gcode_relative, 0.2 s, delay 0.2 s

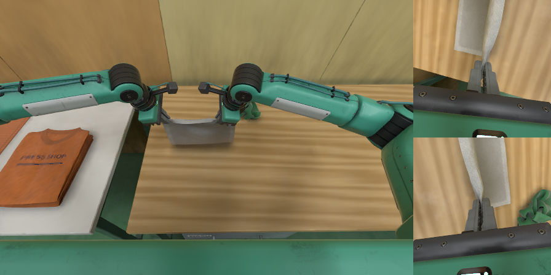R 568 -42 1017, 31 26 -92, 95 0 32, 4. L 566 140 1017, 30 -26 -92, -95 -1 -31, 5. Base. Head 0 52. Camera 131 1 1476, 61 0 -79, 0 -100 0

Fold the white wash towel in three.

T1 G91 G1 X-18.7 Y0.3 Z-16.5 A0.0 B0.0 C0.0 S0.0
T2 G91 G1 X-18.8 Y0.5 Z-16.3 A0.0 B0.0 C0.0 S4.0
